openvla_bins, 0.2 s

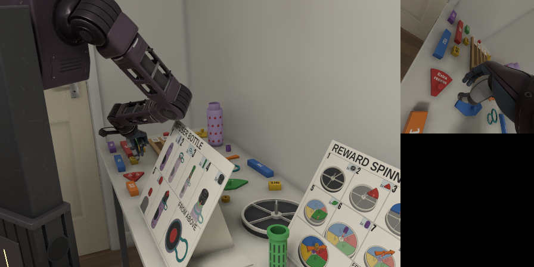R -221 78 1426, 25 93 28, 8 -31 95, 23, tips 13 21 104, 20 57 105, 5 58 105, -8 34 56, -18 32 50. Base. Camera 596, -5 -95 -31

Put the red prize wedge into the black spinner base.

115 147 134 128 129 127 74 128 128 128 128 128 128 128 128 128 128 128 128 128 128 128 128 128 128
